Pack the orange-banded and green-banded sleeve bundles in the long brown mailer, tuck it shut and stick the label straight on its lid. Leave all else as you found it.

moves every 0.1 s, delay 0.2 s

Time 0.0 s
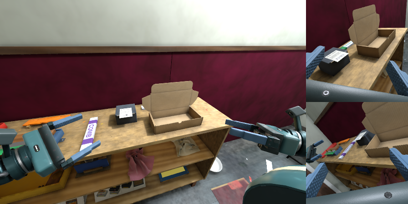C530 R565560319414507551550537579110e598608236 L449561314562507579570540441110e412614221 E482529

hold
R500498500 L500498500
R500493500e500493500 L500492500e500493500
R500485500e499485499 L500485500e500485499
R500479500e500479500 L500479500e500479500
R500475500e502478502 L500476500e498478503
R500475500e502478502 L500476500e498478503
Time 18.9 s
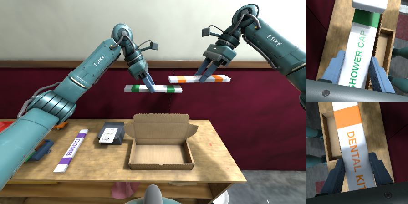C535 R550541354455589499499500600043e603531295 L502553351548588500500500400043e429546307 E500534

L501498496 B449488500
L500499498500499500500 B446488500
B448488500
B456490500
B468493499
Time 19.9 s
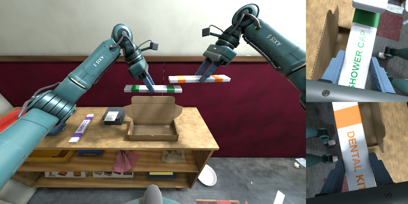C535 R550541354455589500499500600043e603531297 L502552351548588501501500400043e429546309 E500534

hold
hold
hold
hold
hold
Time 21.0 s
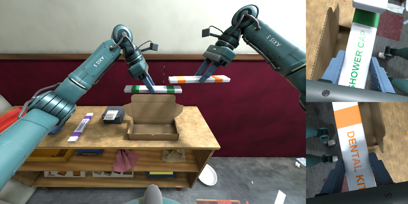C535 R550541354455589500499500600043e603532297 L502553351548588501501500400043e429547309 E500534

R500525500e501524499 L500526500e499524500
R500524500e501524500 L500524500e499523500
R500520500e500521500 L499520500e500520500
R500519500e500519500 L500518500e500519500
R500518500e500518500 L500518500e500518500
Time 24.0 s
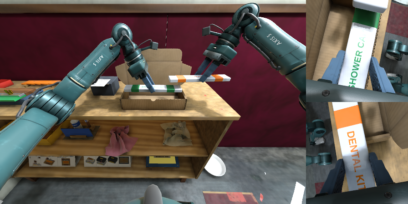C535 R550540354455589500499500600043e603531297 L502552351548588501501500400043e429546309 E500534

L501507503
L501517509
L501525510
L501529507500499499500
L500529504
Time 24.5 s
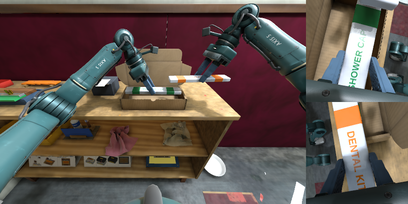C535 R550541354455589500499500600043e603531297 L502559354548588500501500400043e429549309 E500534

L499526502
L500522501
L500517500500500500514
L500510500
L500504500
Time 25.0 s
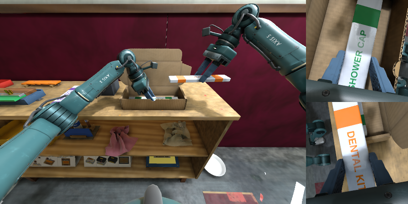C535 R550541354455589500499500600043e603531297 L502572355549587501502500400043e427556307 E500534

hold
hold
L496486500
L491465499
R491500495 L485454498500501500500e499476503
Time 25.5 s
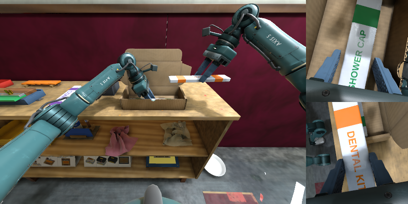C535 R550541354455589500499500600043e603531297 L502571355549587501502500400057e426556307 E500534

R477502487 L479457498500501500493e496479501
R466505488 L470468498e483479497
R460508496 L459480498500500500494e472484493
R456511503 L452488498e464488488
R456511505 L449493498500500500494e464491486
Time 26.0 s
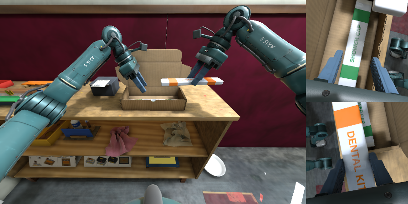C535 R536543350455589500499500600043e600533300 L487551354549587501501500400045e419545306 E500534

R456510505 L448494497
R456511506 L448494498499500501494
R455512506 L450494501499500500500
R456512506 L454494505
R467509504 L462495515500500498500e487479490
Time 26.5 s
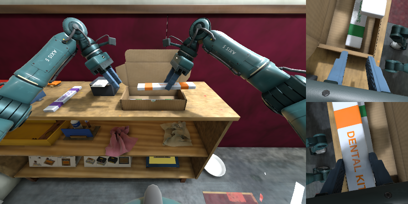C535 R511550353455589500499500600043e585534307 L459548353549587500501500400033e402542298 E500534

R487503502 L473495526500501497500e501475498
L483495530500500497500
R501499500 L494498529500500497500
R500500500499500500500 L498499529501500497500
L500499528501500497500
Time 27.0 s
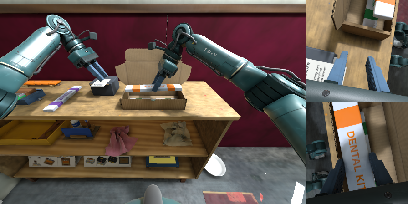C535 R503551354455589500499499600043e578533309 L445545366554584500501500400033e406532299 E500534

L501500519
hold
hold
L500501501
hold
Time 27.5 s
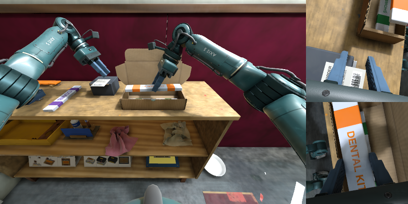C535 R503551354455589499499500600043e578533309 L444544373556583501501500400033e416527303 E500534

hold
R500514503500501501500
R500527506500501502500
R500531506500501503500
R500527505
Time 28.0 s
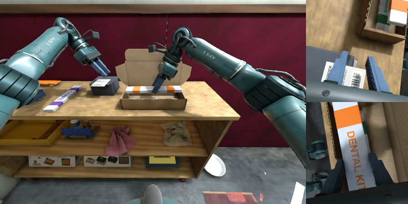C535 R503557356454589499500500600043e579537309 L444544374556583501501500400033e417527303 E500534

R500522503
R500516501500500500514
R500508500
hold
hold
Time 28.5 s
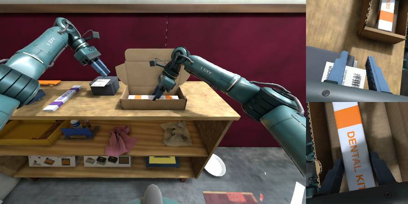C535 R503568357452588500500500600057e581543309 L444544374556583501501500400033e417527303 E500534

R501497500
R505479499
R511461499500499501500
R520460498500499501497
R528469499
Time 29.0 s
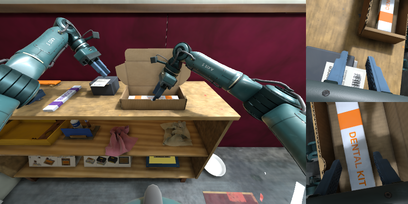C535 R505559357452587500500500600057e581539308 L444544374556583501501500400033e417527303 E500534

R538479499500499500495
R545488499500499500490
R549493499500500500500
R551494499500500500494
R551494498
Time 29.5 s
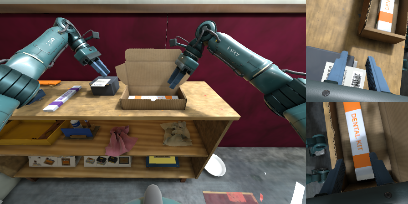C535 R527548356451587500499500600044e593535303 L444544374556583501501500400033e417527303 E500534

R549494500500500500495
R545494505
R539494510
R529494521
R519495529
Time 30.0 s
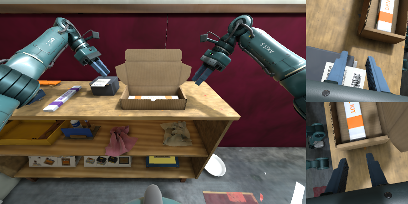C535 R553545358451587500499500600033e603534298 L444544374556583501501500400033e417527303 E500534

R509496525
R503498518
R500499515
R499499515
R499498514
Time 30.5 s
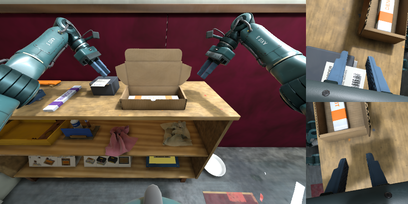C535 R558543370451587499499500600033e591528303 L444544374556583501501500400033e417527303 E500534

R500498515
R499498514501500500500
R499500508e464484504
Re484493501
hold
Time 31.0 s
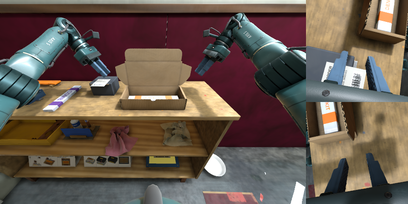C535 R558542376452587499499500600033e573519307 L444545374556583501501500400033e417527303 E500534

hold
hold
hold
R489501500e512508501 L512502500
R478502499499500500496e518515499 L524503501500500500496
R477503499 L526504501
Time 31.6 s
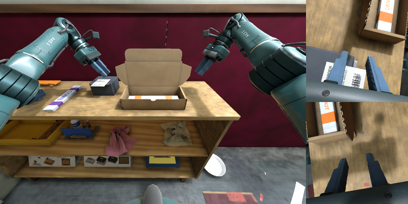C535 R556542376452588500499500600033e574520307 L446545374556583501501501400033e417527304 E500534

R480502499500500500495 L522503500500500500497
R481503499 L520503499
R483503500 L518502500
R490502500 L510502500
L503501500
